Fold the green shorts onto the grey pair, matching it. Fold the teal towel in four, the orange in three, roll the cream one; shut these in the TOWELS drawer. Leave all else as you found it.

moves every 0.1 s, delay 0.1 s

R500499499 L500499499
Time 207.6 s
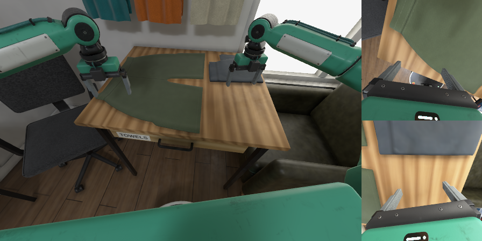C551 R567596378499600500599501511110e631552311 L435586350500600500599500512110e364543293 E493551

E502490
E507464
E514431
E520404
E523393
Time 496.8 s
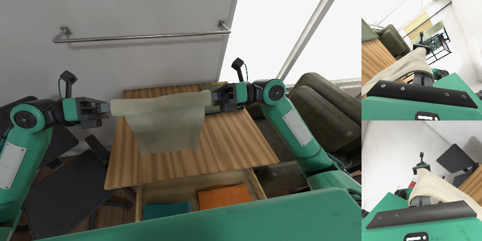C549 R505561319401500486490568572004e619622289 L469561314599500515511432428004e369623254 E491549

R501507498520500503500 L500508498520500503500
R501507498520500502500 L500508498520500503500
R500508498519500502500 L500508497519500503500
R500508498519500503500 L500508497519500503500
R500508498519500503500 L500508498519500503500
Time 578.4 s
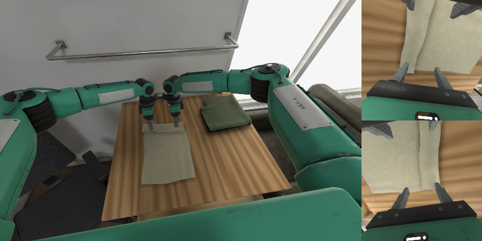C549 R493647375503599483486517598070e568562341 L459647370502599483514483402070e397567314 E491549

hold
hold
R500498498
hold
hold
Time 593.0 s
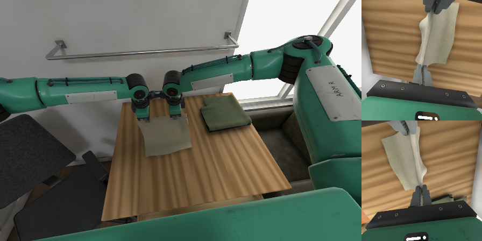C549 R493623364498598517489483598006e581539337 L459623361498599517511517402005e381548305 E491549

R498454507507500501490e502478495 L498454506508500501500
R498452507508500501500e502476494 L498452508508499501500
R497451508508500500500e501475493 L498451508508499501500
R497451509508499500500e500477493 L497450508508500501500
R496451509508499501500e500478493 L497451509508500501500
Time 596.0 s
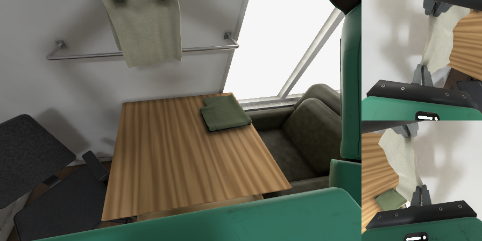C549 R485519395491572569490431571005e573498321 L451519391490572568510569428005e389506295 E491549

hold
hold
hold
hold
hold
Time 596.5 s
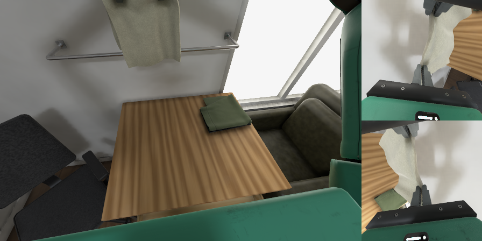C549 R485519395491572569490431571005e573498321 L451519391490572568510569428005e389506295 E491549

hold
hold
hold
hold
hold
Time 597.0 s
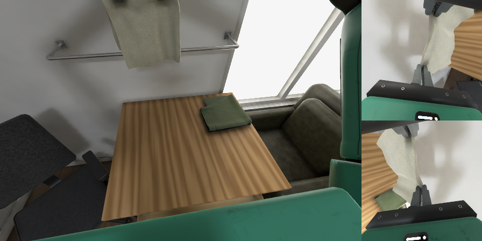C549 R485519395491572569490431571005e573498321 L451519391490572568510569428005e389506295 E491549

hold
hold
hold
hold
hold
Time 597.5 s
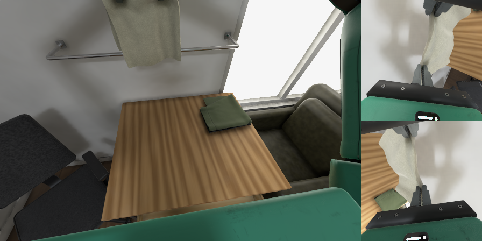C549 R485519395491572569490431571005e573498321 L451519391490572568510569428005e389506295 E491549

hold
hold
hold
hold
hold
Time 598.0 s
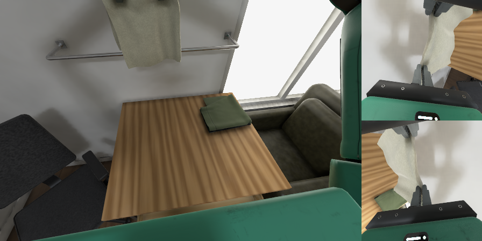C549 R485519395491572569490431571005e573498321 L451519391490572568510569428005e389506295 E491549

hold
hold
R500499503 L500499503
R500500508501499500500 L499499508501500500500
R499501512 L498500512
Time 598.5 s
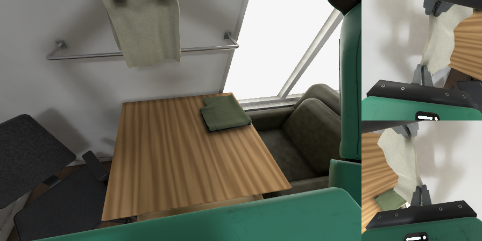C549 R485519397490572569489431571005e572499322 L451519393490572569510569429005e390507296 E491549

R499501515502500500500 L498501515502500500500
R498501515e490504504 L498501515
R498500515e490504503 L497500515
R498499514501500501500e490505504 L498499514502500500500
R498500514 L498499514
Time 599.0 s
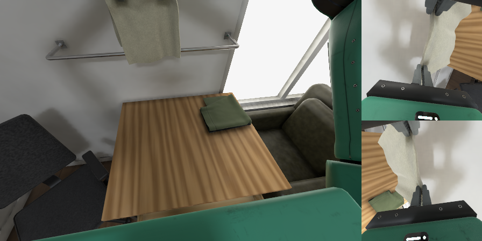C549 R484520406490571570490430570005e568501323 L449520401490571570510570430005e393509299 E491549

R498500515 L498499515
R498500516502500500500 L498499516e512501507
R498499516 L498500516
R498499515 L499499515
R498499513 L499499513502500500500
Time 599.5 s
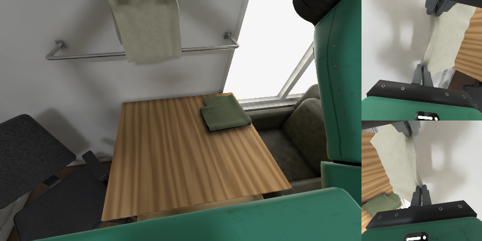C549 R482520415490570571490429569005e563504326 L448520410490571570510571430005e398509302 E491549

R498500512 L499499512
R499499510 L498500510
R499500507 L499500507
R500505503 L500504503
R500510499 L501509499
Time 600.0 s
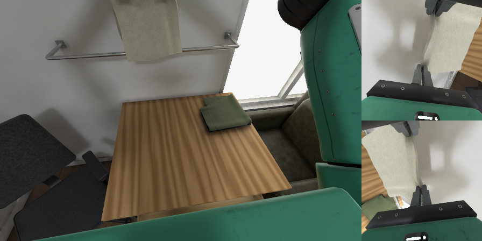C549 R481521420490570571490428569005e559506327 L447521416490570571510572431005e401511304 E491549

R501514498501500500500 L501515498
R501517498e504506503 L500518498
R501518498e505506503 L500519498
R501519497e504508504 L500519497
R501520497e504510505 L501520497
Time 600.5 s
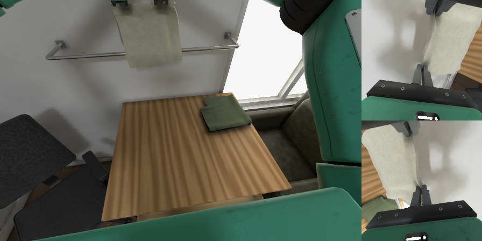C549 R482531420490569571490428569005e562509328 L447531415490570571510572431005e397515305 E491549

R501522497e504511505 L501522497
R501524497e505511505 L501523497
R501526496e505511505 L501526496
R501526496e504511505 L501527496
R501526496e504512505 L501526496
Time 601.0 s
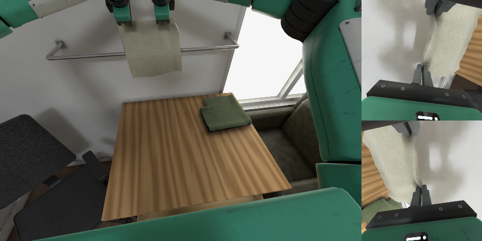C549 R482543419490569571490428569005e565512330 L448543414490570571510572431005e394520305 E491549

R501525497e503512505 L500526496
R501524497e503513505 L501525496
R501523497e502513505 L501522496
R501520496e501510504 L501520497
R501516497e501507502 L501516497
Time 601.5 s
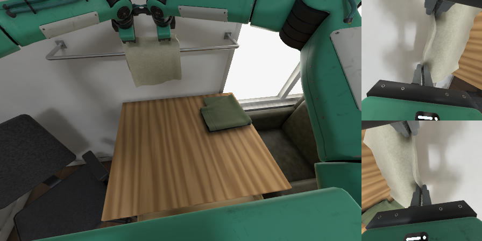C549 R482558418490570571490428569005e568518332 L448558413490570571510572431005e390526306 E491549

R501513497 L500512497
L500506498
R500501498
L501499498
hold
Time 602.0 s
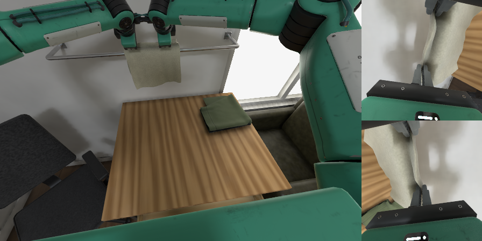C549 R482561417490570571490428569005e568519333 L448561413490570571510572431005e390528306 E491549

hold
hold
hold
hold
hold
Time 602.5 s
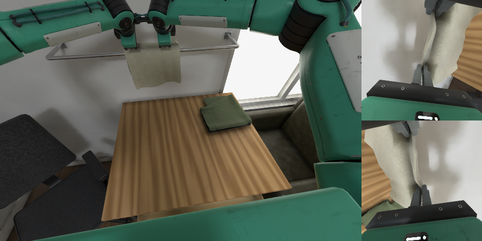C549 R482561417490570571490428569005e568519333 L448561413490570571510572431005e389528306 E491549

hold
hold
R501499499
hold
R501499499500499501510 L500499499500500500510
R501499499500499501506 L500499499500500500506
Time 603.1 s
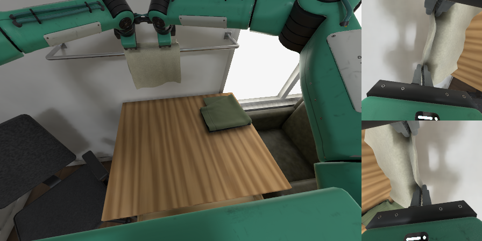C549 R482561417490570571490428569005e569519333 L448561413490570571510572431006e390528306 E491549

R501499499501500500500
hold
R500498498500500500510 L501499498501500500511
hold
L500499499
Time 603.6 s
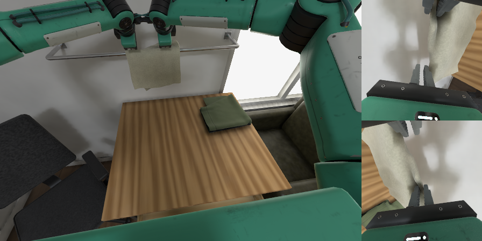C549 R482561417489570571490428569022e569519333 L448561413490569571510572432022e389528306 E491549

hold
R501499498500500500504 L500498498500500500505
R501496495 L501495495
R501492491500500500505 L502492491499500501504
R502487488 L502487488e501491497
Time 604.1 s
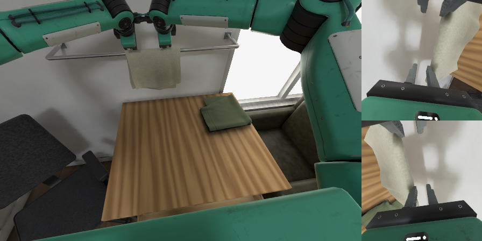C549 R482560416489569571490428569030e570518332 L448560412490569572510572432029e389527305 E491549

R503485486500500500504 L503485486500500500504
R503486485 L503485485
R503489486500501500500 L502489486500499499500
R503496488497502503500 L501495487498498496500
R505501488494504506503 L500501487497496493503
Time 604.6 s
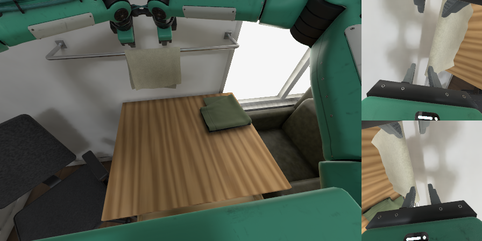C549 R483554410489570571490428569034e573515331 L449554405490570571511572431034e387523303 E491549

R507504488493506508500 L499504487496494491500
R507504489493506508500e507502500 L499504487495494491500
R505502493e504501500 L500502491497497494500
hold
R500499498499500500500
